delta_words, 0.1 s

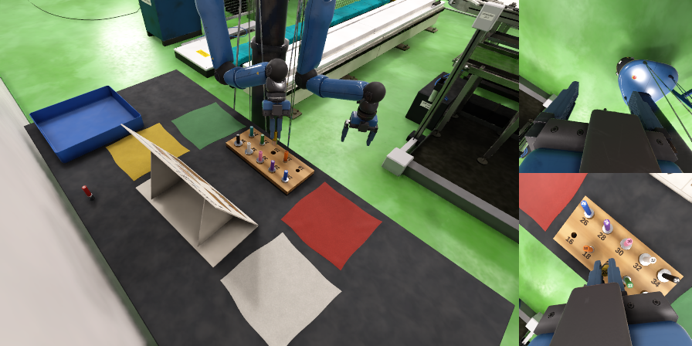R 81 666 780, 3 89 -45, -100 0 -6, 13. L 426 754 863, 0 100 0, -98 0 20, 94. Base. Camera 786, 2 75 66, 100 -3 0

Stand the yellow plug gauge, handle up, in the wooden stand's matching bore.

R down 25 tipaway 0 close 13 L right 0 B500500500
